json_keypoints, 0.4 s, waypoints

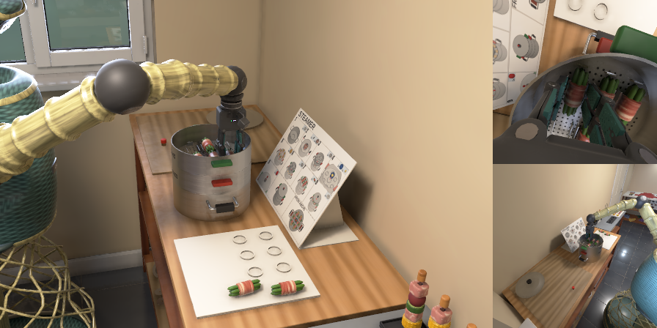R 735 -27 195, 0 0 -100, -99 -17 0, 37. Base. Camera 598 -1535 927, 11 88 -45, 99 -11 3
{"arm": {"points": [735.7, -27.7, 315.0, 763.3, -22.7, 194.9, 707.1, -32.2, 195.1]}, "base": [0.0, 0.0, 0.000]}

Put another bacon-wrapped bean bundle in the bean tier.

{"arm": {"points": [735.3, -28.7, 335.0, 763.3, -22.4, 215.0, 707.2, -32.4, 215.0]}}
